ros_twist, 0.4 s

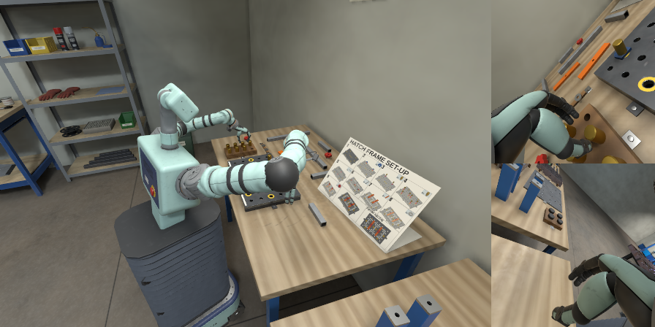R 361 -379 170, 0 0 -100, -82 -58 0, 45, tips 12 10 104, 18 68 105, 3 68 106. L 585 276 66, 0 0 -100, -94 34 -1, 36, tips 12 -15 105, 18 -64 106, 4 -64 105. Base. Camera -138 -854 762, 45 71 -54, 82 -57 -5

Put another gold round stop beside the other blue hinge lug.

right_twist: {linear: {x: 0.000, y: -0.001, z: 0.000}, angular: {x: 0.00, y: 0.00, z: 0.00}}
right_gripper: {position: 0.046}
right_thumb: {thumb_x: 0.000, thumb_y: 0.000, thumb_z: 0.000}
right_index: {index_x: 0.000, index_y: 0.000, index_z: 0.000}
right_middle: {middle_x: 0.000, middle_y: 0.000, middle_z: 0.000}
left_twist: {linear: {x: 0.002, y: -0.004, z: -0.019}, angular: {x: 0.00, y: 0.00, z: 0.00}}
left_gripper: {position: 0.036}
left_thumb: {thumb_x: 0.000, thumb_y: 0.000, thumb_z: 0.000}
left_index: {index_x: 0.000, index_y: 0.000, index_z: 0.000}
left_middle: {middle_x: 0.000, middle_y: 0.000, middle_z: 0.000}
cmd_vel: {linear: {x: 0.000, y: 0.000}, angular: {z: 0.000}}
